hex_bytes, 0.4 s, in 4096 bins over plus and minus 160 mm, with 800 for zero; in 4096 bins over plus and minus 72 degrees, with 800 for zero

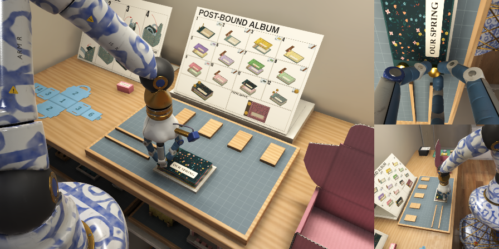R -62 590 585, 1 100 0, -87 1 -50, 14, tips 0 -17 147, 11 4 146, -12 10 147. Base. Camera 658, 0 63 78, 100 0 0

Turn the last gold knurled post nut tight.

7FF7FA8028037F8808FFC8007E281082382381C7D680F81D800800800
